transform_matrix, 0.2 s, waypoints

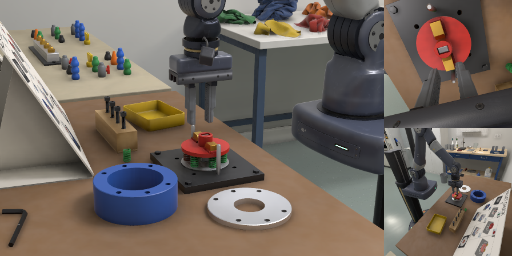R 444 -26 959, 0 0 -100, 99 -13 0, 26. Base. Camera 1043 947 1329, -48 -81 -33, -86 51 0
matrix: 0.128 0.992 0.005 0.444 0.992 -0.128 0.003 -0.026 0.003 0.004 -1.000 0.959; gripper: 0.026
base: 0.000 0.000 0.000

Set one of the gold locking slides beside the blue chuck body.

matrix: 0.124 0.992 0.006 0.445 0.992 -0.124 -0.001 -0.026 0.000 0.006 -1.000 0.958
base: 0.001 0.001 -0.001
